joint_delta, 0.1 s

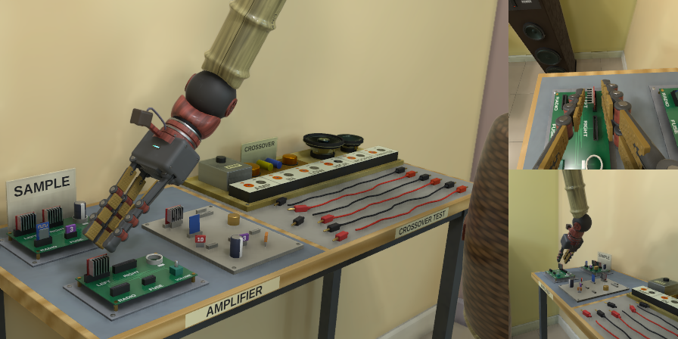R joints -10 42 39 74 95 38 36, 692 296 85, 27 67 -69, 93 -38 -1, 26. Torso joints 391. Camera 130 1128 509, 35 -89 -30, -92 -39 6

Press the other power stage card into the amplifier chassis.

R550488495516454524501505
